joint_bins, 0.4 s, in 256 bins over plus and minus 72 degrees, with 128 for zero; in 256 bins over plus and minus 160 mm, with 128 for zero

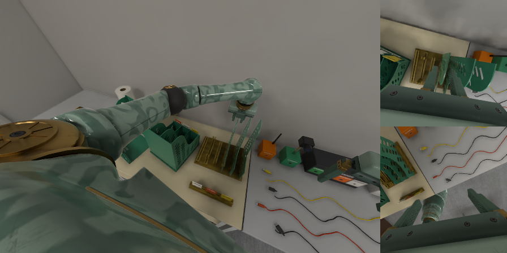R joints 92 53 -89 114 -125 111 -155, 407 -234 386, 0 0 -100, 0 -100 0, 110. L joints 72 15 -74 62 86 -99 89, 603 121 283, 25 5 -97, 24 -97 2, 28. Torso joints 504. Base. Head 36 48. Camera 87 46 740, 54 39 -74, 59 -81 0

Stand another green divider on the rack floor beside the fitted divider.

128 128 128 128 128 128 128 255 124 126 127 122 122 135 123 66 128 128 128 128 128 128
